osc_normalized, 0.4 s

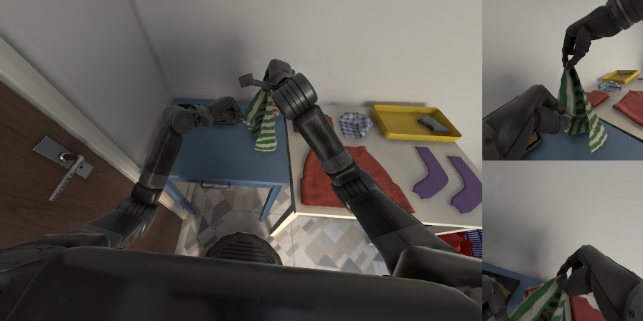R 573 -26 1067, 54 25 -80, 84 -13 53, 0, tips 13 41 123, 18 50 123, 6 45 63, -10 43 56, -22 41 51. L 523 48 966, 20 -62 -76, -82 31 -47, 0, tips 15 -38 125, 17 -52 126, 6 -45 63, -10 -43 56, -22 -42 51. Base. Head 5 55. Camera 82 7 1373, 54 5 -84, 9 -100 0

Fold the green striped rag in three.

[0.000, -0.002, -0.002, 0.006, 0.004, 0.036, 1.00, 0.000, 0.000, 0.000, 0.000, 0.000, 0.000, 0.000, 0.000, 0.000, 0.000, 0.000, 0.000, 0.000, 0.000, 0.000, 0.006, 0.050, 0.037, 0.000, -0.012, 0.014, 1.00, 0.000, 0.000, 0.000, 0.000, 0.000, 0.000, 0.000, 0.000, 0.000, 0.000, 0.000, 0.000, 0.000, 0.000, 0.000, 0.000, 0.000, 0.000, 0.000, 0.000]
